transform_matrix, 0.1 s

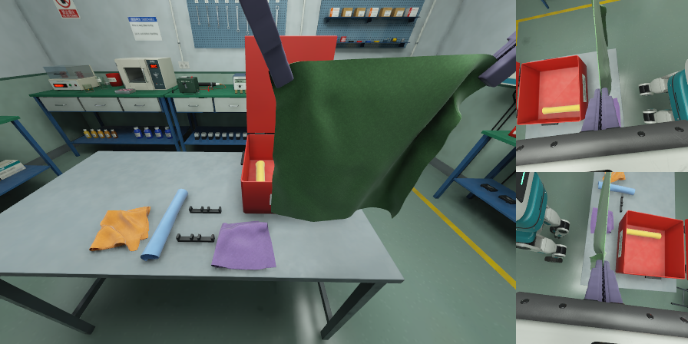R 421 -311 1289, 11 44 -89, 99 -5 9, 2. L 422 -31 1288, 10 -47 -88, -99 -4 -9, 2. Base. Head 0 36. Camera 157 0 1317, 81 0 -59, 0 -100 0
right matrix: 0.007 0.994 0.107 0.421 0.898 -0.053 0.436 -0.311 0.439 0.093 -0.894 1.289; gripper: 0.002
left matrix: -0.006 -0.995 0.100 0.422 -0.883 -0.042 -0.467 -0.031 0.469 -0.091 -0.879 1.288; gripper: 0.002
base: 0.000 0.000 0.000
head: 0.001 0.630

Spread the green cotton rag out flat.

right matrix: 0.007 0.994 0.107 0.420 0.910 -0.050 0.412 -0.316 0.415 0.094 -0.905 1.278; gripper: 0.000
left matrix: -0.006 -0.995 0.100 0.421 -0.887 -0.041 -0.459 -0.034 0.461 -0.091 -0.883 1.277; gripper: 0.000
head: 0.001 0.632
